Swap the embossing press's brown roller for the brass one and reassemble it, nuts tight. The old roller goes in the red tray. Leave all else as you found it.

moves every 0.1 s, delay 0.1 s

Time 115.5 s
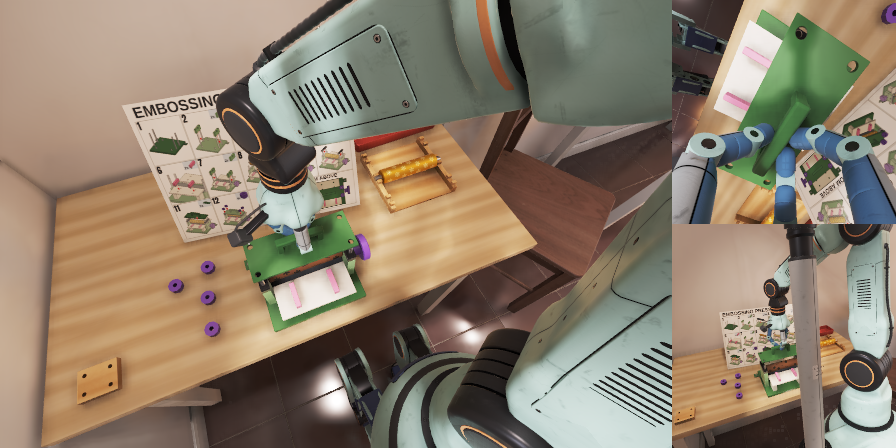C559 R485614315501600500464500593013t500482646i510508644m490508645e542504269 E478560

hold
R520500507
R541499514t500508497i497496498m502495498
R549499515499500500500
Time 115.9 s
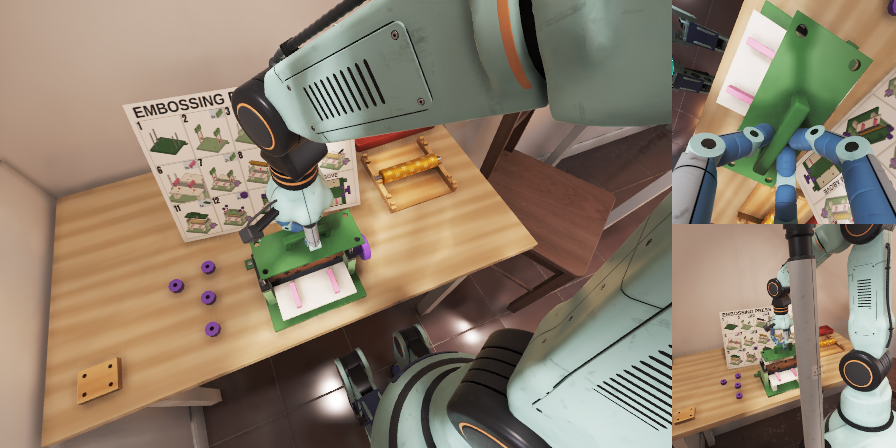C559 R491614317501600500464500593012t500482646i510508644m491508644e543504268 E478560

R548500515
R547500516t500507497i497496498m503496498
R548499516
R549499515500500498500
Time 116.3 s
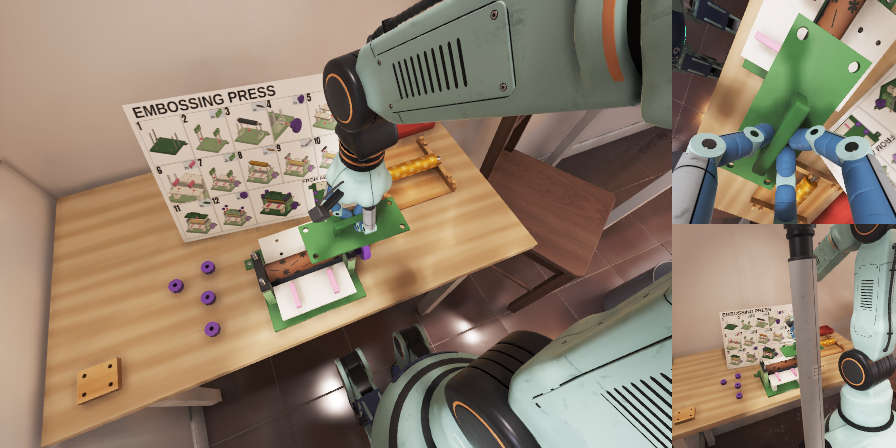C559 R512614324500600499464501593012t500482647i510508644m491508644e547502262 E478560

R548502515
R545508515
R542514514
R539523513
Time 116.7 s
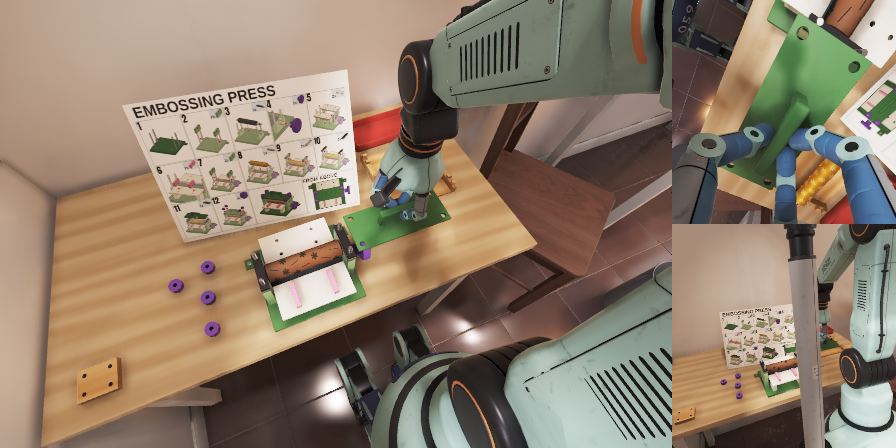C559 R532616330501600498464502593012t500482647i510508644m491508644e546502261 E478560

R536531512
R534535511500500498500
R533536511
R534536511500500499500
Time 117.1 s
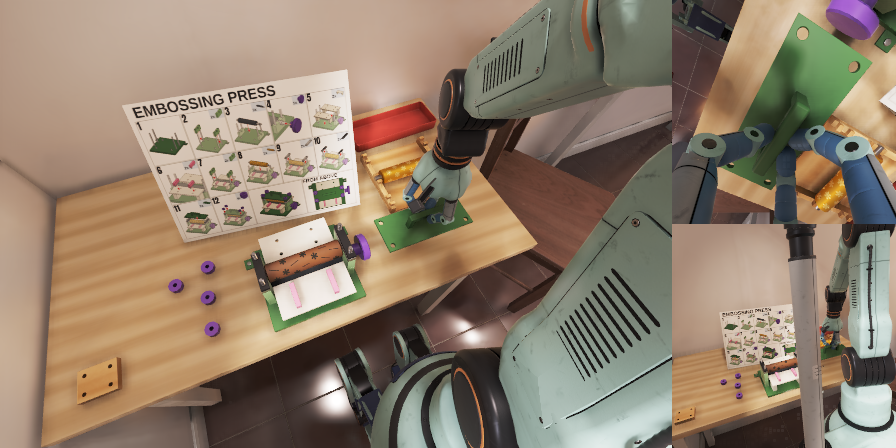C559 R548630335502600498464503593012t500482647i510508644m491508644e544505273 E478560

R533536510
R525533508
R515528505
R507520502
